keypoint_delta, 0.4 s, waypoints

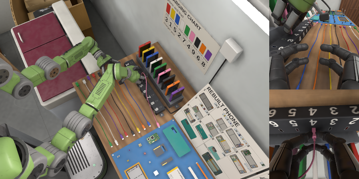R 30 1105 596, 56 76 33, -49 -1 87, 2, tips 18 -8 145, 18 9 146, -18 5 145, -18 -4 145. L -124 1125 606, 66 27 -70, -73 1 -68, 24, tips 18 20 131, 18 -20 131, -18 -20 131, -18 20 131. Base. Camera 1172, -1 91 42, 100 2 0

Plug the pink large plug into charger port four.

R501507499497502503501503495t500508496i500487494m500489494r500511494 L497496507504500503498500497i500499500m500500500r500500500 B500500500
